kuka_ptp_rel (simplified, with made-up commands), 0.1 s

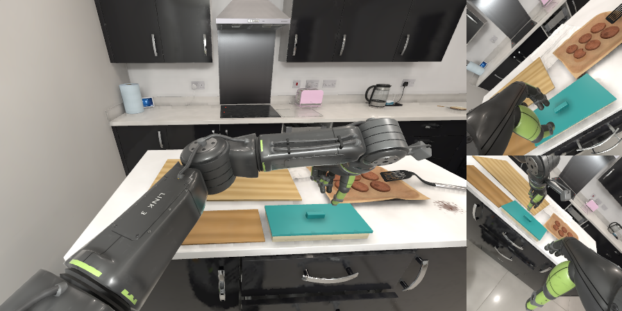R joints 84 55 -42 107 -88 96 -170, 449 -232 1197, 0 0 -100, 76 65 0, 96, tips 15 -12 123, 21 106 124, 4 106 125, -13 107 122, -28 104 102. L joints 100 10 -83 76 59 -104 91, 582 41 1117, 1 1 -100, -84 -54 -1, 32, tips 15 -23 124, 24 -70 125, 7 -70 125, -10 -41 66, -22 -39 60. Torso joints 443. Base. Camera 102 45 1442, 76 46 -46, 52 -86 0

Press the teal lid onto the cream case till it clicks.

END
